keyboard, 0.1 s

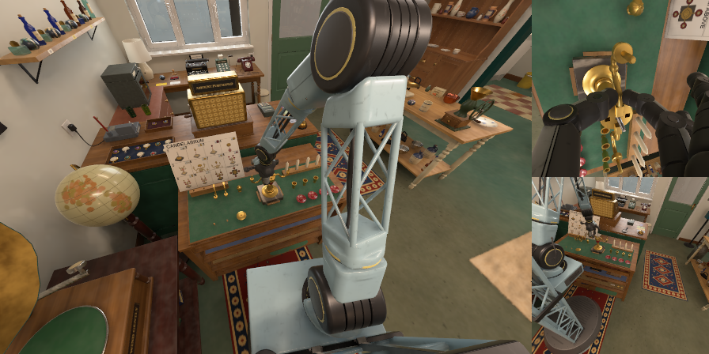R -16 711 624, -9 95 30, -28 -32 91, 2, tips 0 -14 175, 30 95 176, 0 11 178, -30 95 176. Base. Head -8 49. Camera 909, 0 75 66, 100 0 0

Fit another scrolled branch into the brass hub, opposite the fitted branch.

> x2
